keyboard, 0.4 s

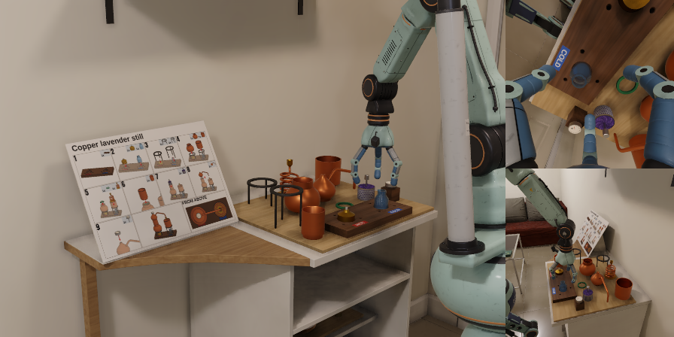R 343 526 1760, -1 100 -9, -71 6 70, 96, tips 0 -57 147, 48 28 147, -48 28 147. Base. Camera 640, 0 27 96, 100 0 0

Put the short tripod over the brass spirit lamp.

> a86 r22 w25 i1 z3 index 1 0 0 middle -1 0 0
